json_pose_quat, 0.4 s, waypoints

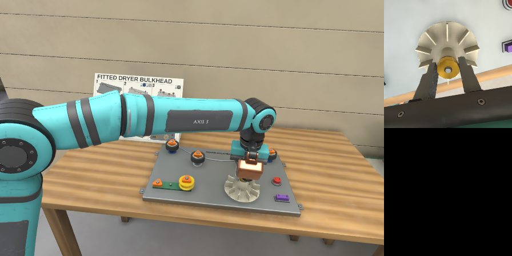R 626 -469 86, 0 0 -100, 25 -97 0, 33. Camera 28 -547 595, 78 36 -50, 44 -90 4
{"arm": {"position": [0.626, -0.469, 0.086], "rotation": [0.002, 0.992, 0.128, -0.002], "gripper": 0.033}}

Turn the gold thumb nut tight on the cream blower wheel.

{"arm": {"rotation": [0.000, 0.978, -0.210, 0.002], "gripper": 0.028}}
